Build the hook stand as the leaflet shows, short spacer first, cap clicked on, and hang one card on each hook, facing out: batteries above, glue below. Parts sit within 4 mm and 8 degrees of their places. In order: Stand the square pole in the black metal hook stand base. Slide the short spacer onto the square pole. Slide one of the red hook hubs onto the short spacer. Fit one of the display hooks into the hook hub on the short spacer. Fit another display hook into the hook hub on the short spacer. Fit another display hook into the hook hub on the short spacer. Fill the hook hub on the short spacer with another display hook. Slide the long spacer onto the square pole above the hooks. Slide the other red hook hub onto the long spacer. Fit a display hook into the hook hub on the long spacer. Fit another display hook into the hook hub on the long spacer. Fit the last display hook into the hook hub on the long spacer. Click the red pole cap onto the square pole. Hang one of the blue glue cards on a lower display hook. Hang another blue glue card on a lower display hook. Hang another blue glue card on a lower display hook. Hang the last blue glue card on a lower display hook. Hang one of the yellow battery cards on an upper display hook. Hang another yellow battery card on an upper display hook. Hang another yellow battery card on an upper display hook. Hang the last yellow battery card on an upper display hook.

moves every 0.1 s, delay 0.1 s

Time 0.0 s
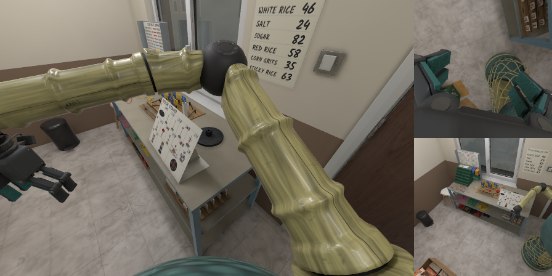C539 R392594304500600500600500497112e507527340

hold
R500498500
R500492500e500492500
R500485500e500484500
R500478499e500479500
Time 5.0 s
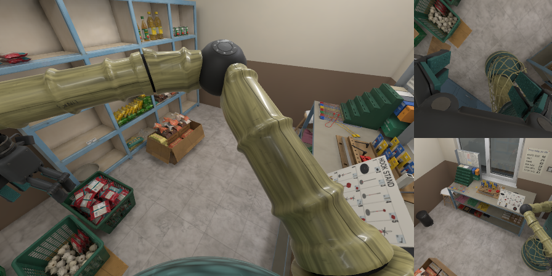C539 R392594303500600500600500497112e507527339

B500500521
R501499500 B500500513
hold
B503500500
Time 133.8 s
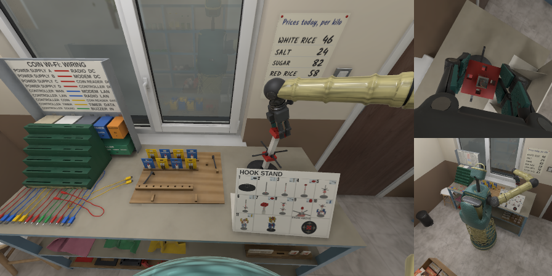C539 R590612398541591508518500402069e647532308

hold
hold
hold
R496491499
R493482498e498495499
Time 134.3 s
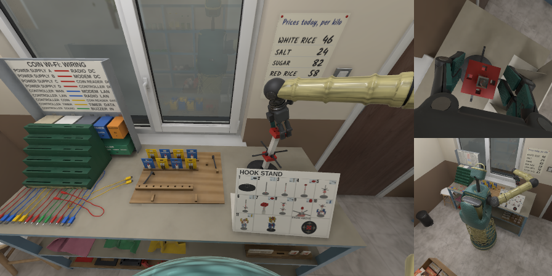C539 R590612398541591508518500402074e647532308

R490474498e497492498
R490470498e495488498
R488465498e493485498
R487463497500500500460e492484498
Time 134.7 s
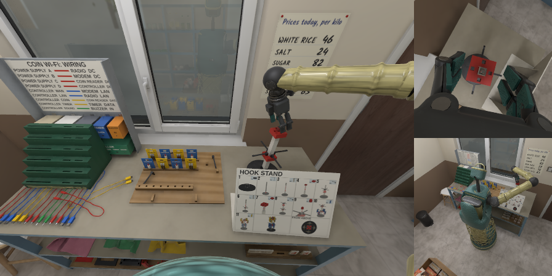C539 R586600397541591508518500402074e645528307

R486464498500497500460e493485498
R486471499499493501461e495489498
R486487501499487503500e500497497
R487504502499480504500e507507497
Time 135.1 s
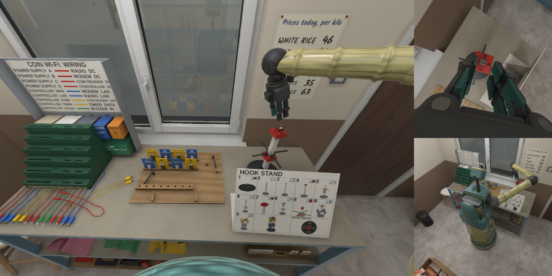C539 R580586396539592510525500403030e643522306

R486514503498473505500e511514497
R484519504497469506500e512517498
R482520504496466506500e511519499
R482520504495465505500e510519501
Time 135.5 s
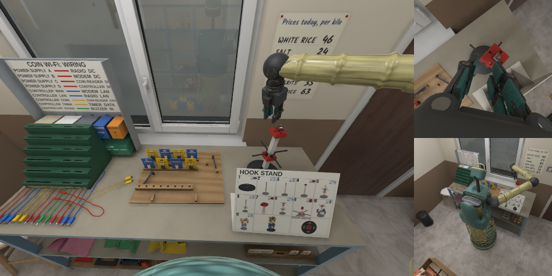C539 R573594398523595520567500426030e647529305

R481521504495465505500e507519503
R481521504494465504500e505518505
R481522504493464503500e501518509
R481521504493464502500e498516512
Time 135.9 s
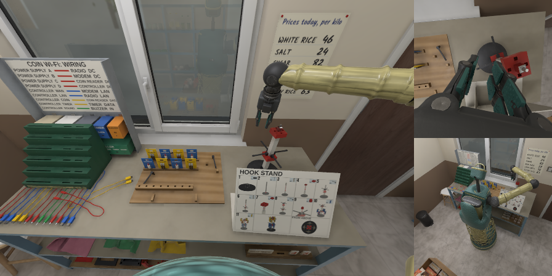C539 R565602400508598519594499465030e649534307

R482522503493464501500e495515514
R482522503493464500500e491513517
R482522503493464499500e487513520
R481521504493464498500e485512521
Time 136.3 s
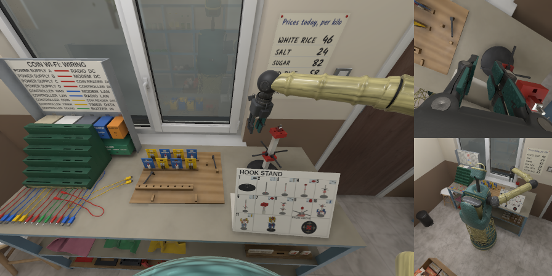C539 R557613402499600508597499526030e645542315

R481521504493463497500e483512522
R482522504494463496500
R482522503494464495500
R482522503495464494500e476508523
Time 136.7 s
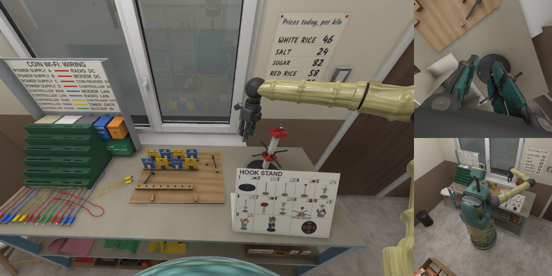C539 R550622403502600498573500569030e638546323

R482522504497464494500e476509522
R482522504498464493500e476506520
R483520504499464492500e477505518
R482521504500464492500e477505517
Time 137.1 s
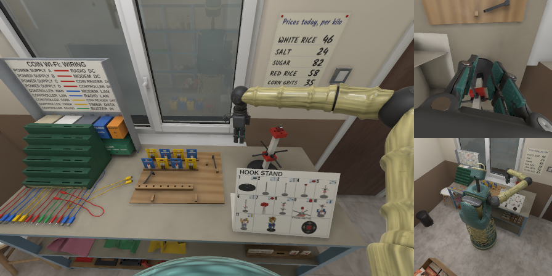C539 R542631405514599496526500597030e628549333

R483521504501465492500e478503515
R483521504502465492500e482503512
R483520504502465493500e484503510
R482520504503465493500e486504509
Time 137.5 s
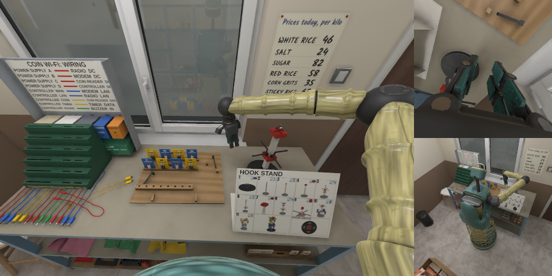C539 R535641407525597507472500596030e618551339

R482520505504465494500e489503507
R482521504505465494500e492502505
R483520504506466495500e494504504
R483519504507466496500e498505502
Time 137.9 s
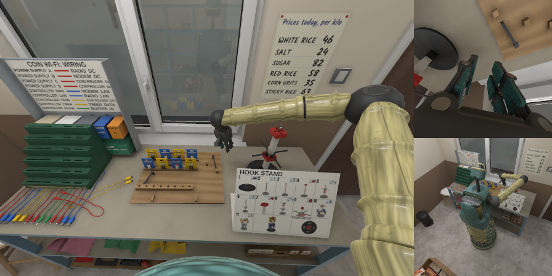C539 R527650409526593526427501569030e613552343

R483519504507467497500e503506500
R483519504507467498500e506509499
R483518504507467499500e508509498
R483518504508468500500e510511497
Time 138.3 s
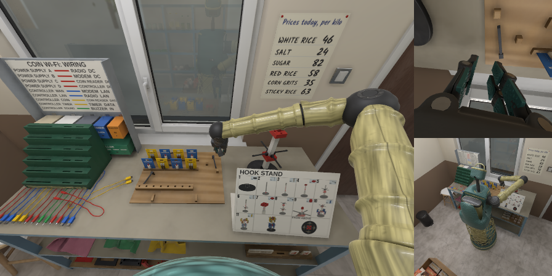C539 R520658412512589544403501524030e613555344

R486518504507472500500e510511497
R488520504506476501500e508513498
R491523506504484502500e503516501
R494527507502492501500e498518504
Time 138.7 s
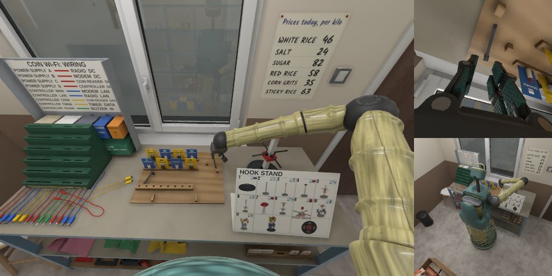C539 R514667414493584553401501485030e615559343

R497521506501497501500e497516504
R499514504e499511502
R500505502
hold
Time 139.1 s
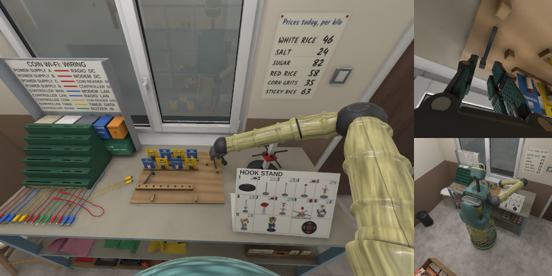C539 R513675416490584554402501480030e614565345

hold
hold
R500508502
R500516504500500499500
R499520505e493513505
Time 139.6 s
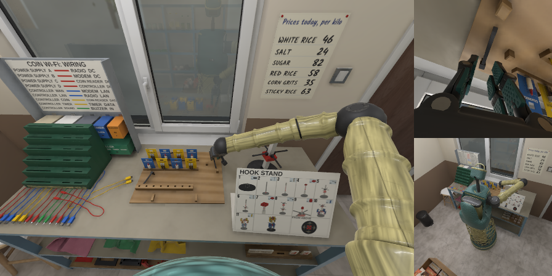C539 R512676417490584554402500480030e614566345

R499520506e495515504
R499516505e496513503
R499511503
R499505501
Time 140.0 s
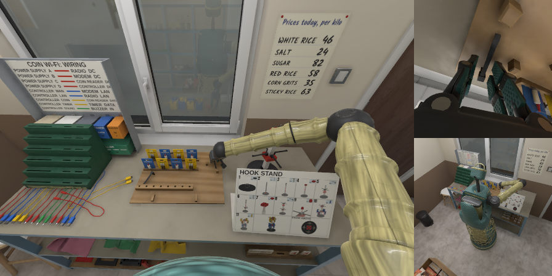C539 R512685419490584554402501480030e611572347

hold
hold
R500500500500500500470
hold
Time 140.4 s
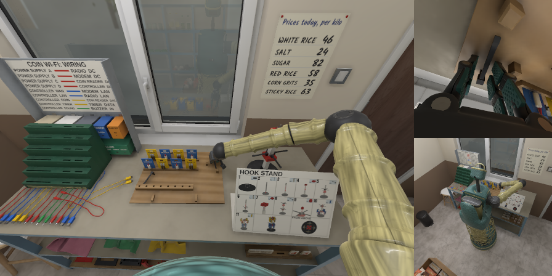C539 R512686419490584554402501480029e610573347

hold
hold
hold
hold
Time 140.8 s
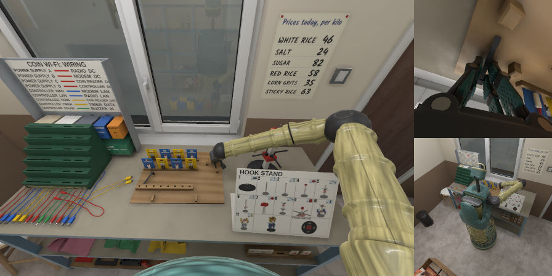C539 R512686419490584554402501480013e610573347

R500490500
R501479499
R506467497499500500500e510478493
R514459493498500500500e518471487
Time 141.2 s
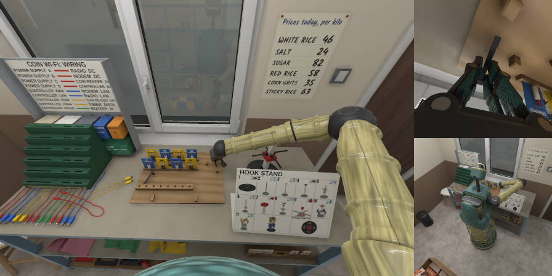C539 R513678419490584554402501480013e613567346

R527454489496500499500e527466480
R538452485494500499500e535463472
R543451483494500499500e538463467
R544452482494500499500e538467464
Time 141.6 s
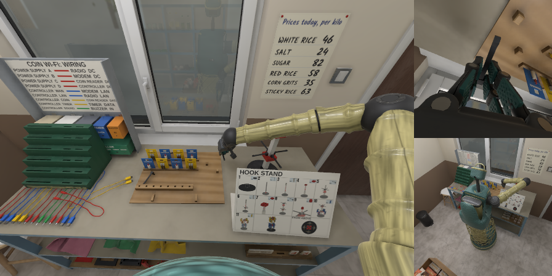C539 R526660414491587549402501480013e623556338

R543452482493500498500e537470462
R544452482493500498500e536475460
R544453482494500498500e534479459
R544452482494500499500e532482458
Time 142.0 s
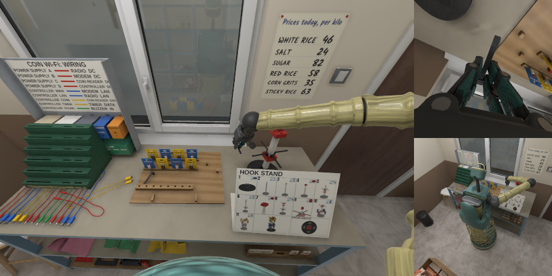C539 R545640405492591541402501480013e640543321

R544452482493500499500e531487458
R544452482493500498500e529491459
R544453482494500498500e526493460
R543453482494500498500e523494461
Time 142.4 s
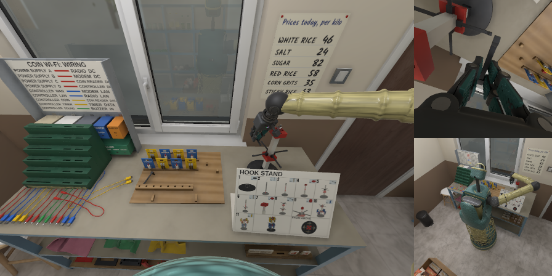C539 R564619397493594533402500480013e654538302

R541454483494500498500e519497466
R538458485494500498500
R533466487495500499500
R528475489495501499500
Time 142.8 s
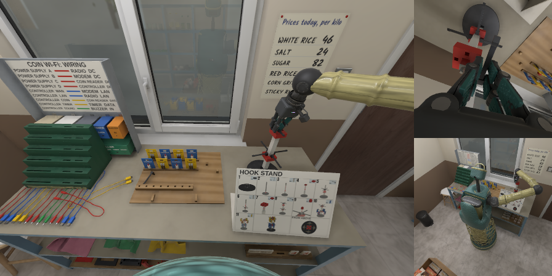C539 R581600390494596526402500480013e663537286

R521492491
R514508495498500499500
R507514498
R502511499499500499500
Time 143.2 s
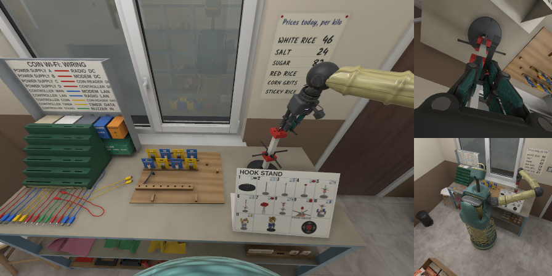C539 R590599387495597522402499480013e667538280

R500506499
hold
hold
hold
R499501501
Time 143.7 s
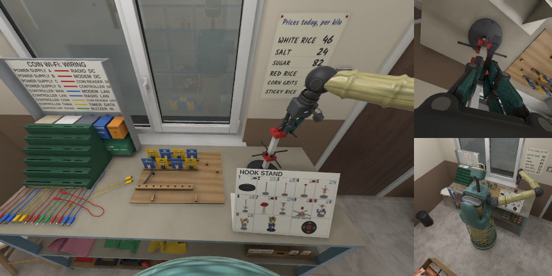C539 R590601387496598521402500481013e667539280

R499502502500501500500
R499504501
R499505500
R499505500
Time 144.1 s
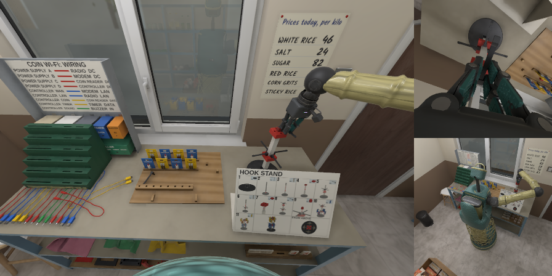C539 R590602387496598521402500481013e667539280

R499503500e501505501
R499503500
R499503500
R499503499
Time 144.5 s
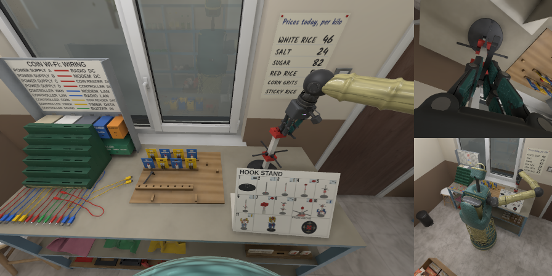C539 R590604387496598521402500481013e667540281

R499504499
hold
hold
hold
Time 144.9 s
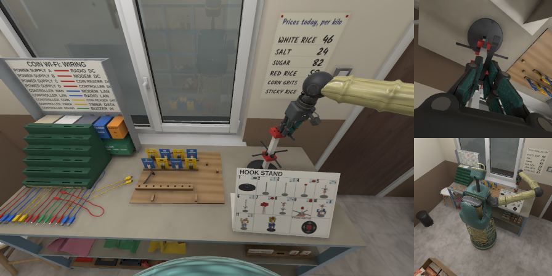C539 R590605387496598522402500481013e667540281

R500504500
R500508500
R499508500
R499506500
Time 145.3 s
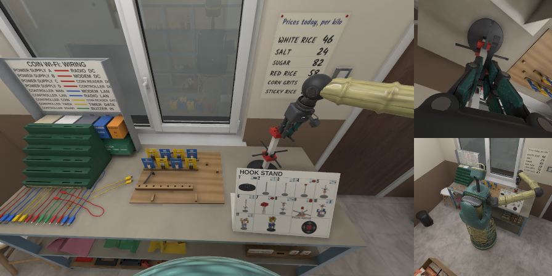C539 R590608387496598521402500481013e667541281

hold
hold
hold
R499500500500500500512
hold
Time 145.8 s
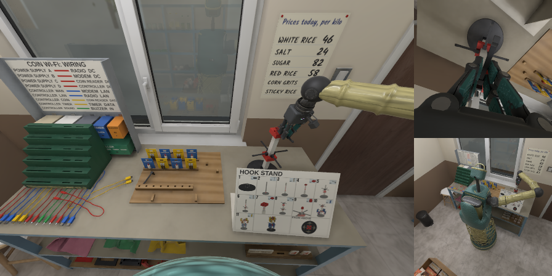C539 R590609387496598521402500481013e667541281

hold
hold
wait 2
R500490497
R500480495
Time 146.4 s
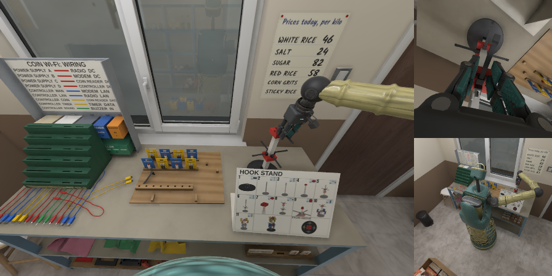C539 R590609387496598521402500481025e667541281

R501473493
R500470493500500499505
R496474495500501500500e499494498
R491483498499503500500
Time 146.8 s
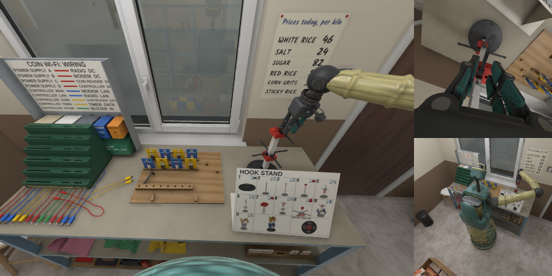C539 R590598385496598522402500481026e667538278

R482497504499507500500
R470508510499511500500
R458518514498515500500e472481538
R449523517497518500500e463480547
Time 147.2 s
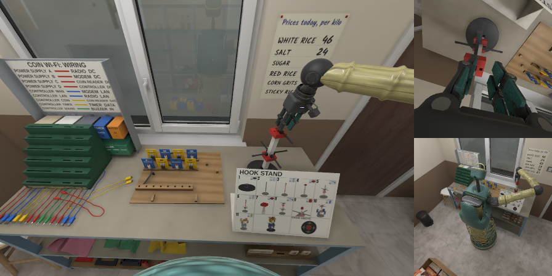C539 R582596386498598521400500492030e663534284

R444526519497519500500e456481552
R441527520498520501500e451484553
R440527520498521501500e449489552
R441528520498521501500e447494550
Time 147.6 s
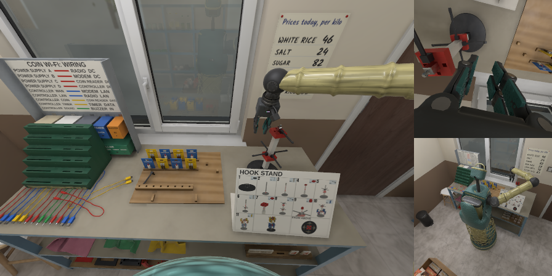C539 R556609396505599516403501525030e638524312

R441528520498521502500e445497547
R441528520498521502500e444502544
R441527520498521502500e443506541
R440527520498521502500e442511539
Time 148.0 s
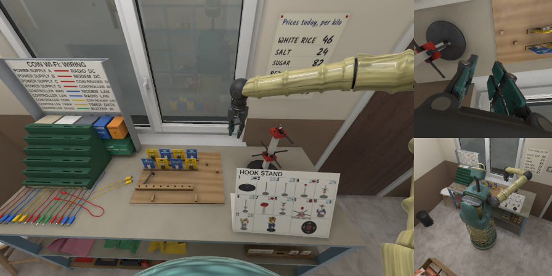C539 R534619404508599511414501551030e620524327

R441527520499521502500e442513535
R442528520499521502500e442516531
R442528520499521503500e443519528
R440528521499522503500e442523526
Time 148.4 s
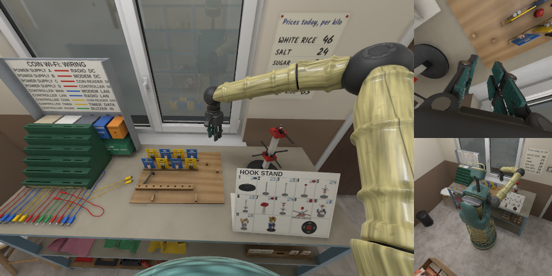C539 R508631413508599506434501575030e594529343

R441528521499522503500e442525522
R441528521500521503500e442528519
R441528521500521503500e442530515
R441527521500521503500e441532512
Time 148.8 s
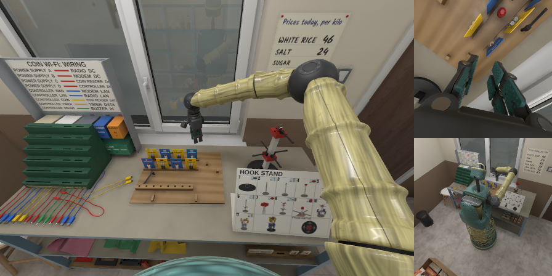C539 R482644422506600501462501592030e568540354

R442528521500521503500e441536509
R444528521501521503500e442537505
R449528518501519502500e445538501
R458528516501515502500
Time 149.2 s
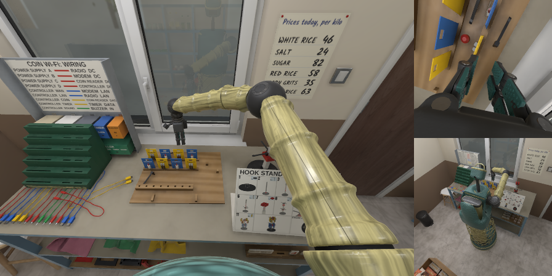C539 R457656431502600499493501600030e541556358

R472529511501510502500
R486528506502506501500
R496521503
R500513502
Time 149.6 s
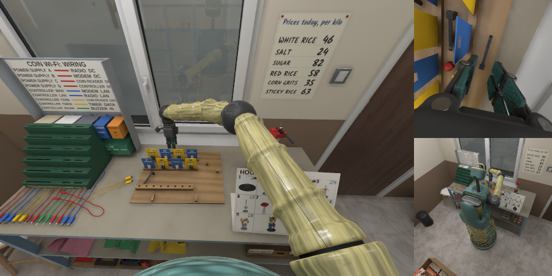C539 R443668435501600499510501600030e525571357

R500506501
hold
hold
R501500500
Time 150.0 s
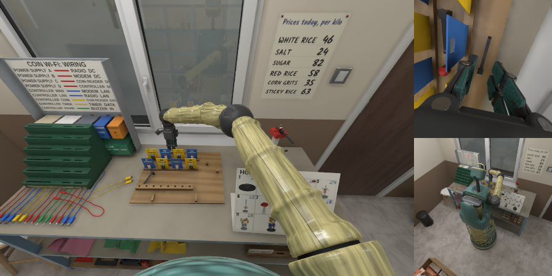C539 R443672436500600500510500600030e524573357

hold
hold
R500507499
R501515498500500499500
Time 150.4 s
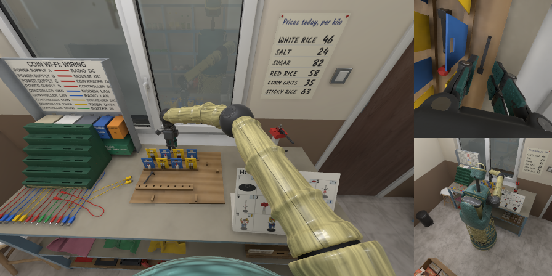C539 R443672436500600500510500600030e524573357

R500521499
R500520500
R500516500
R501511499
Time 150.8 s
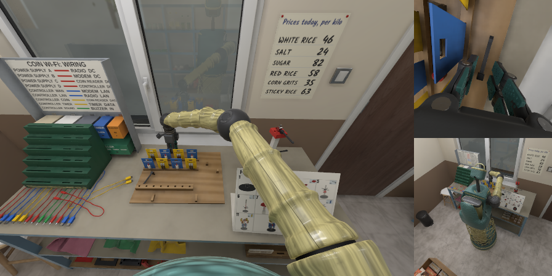C539 R443680435501600500510500600030e522577357

R500505500e501507501
hold
R500500500
hold
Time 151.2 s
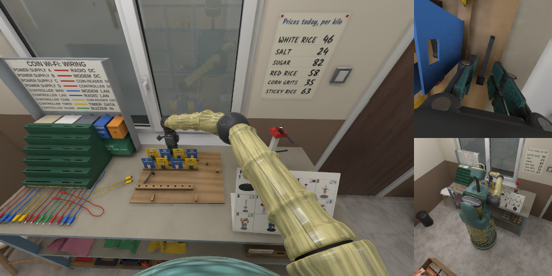C539 R443683435501600500510500600030e522580357

R500500499500500499470
hold
hold
hold
